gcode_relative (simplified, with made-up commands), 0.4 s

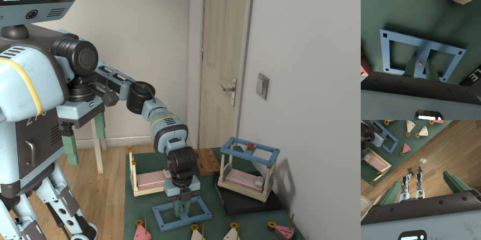R 362 -203 1160, 0 -1 -100, 0 -100 1, 110. L 540 6 813, 0 0 -100, 83 56 0, 25. Base. Camera 707 -703 1496, -22 88 -43, 97 24 1

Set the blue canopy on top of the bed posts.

T2 G91 G1 X-0.3 Y-0.5 Z29.5 A0.0 B0.0 C0.0 S15.6
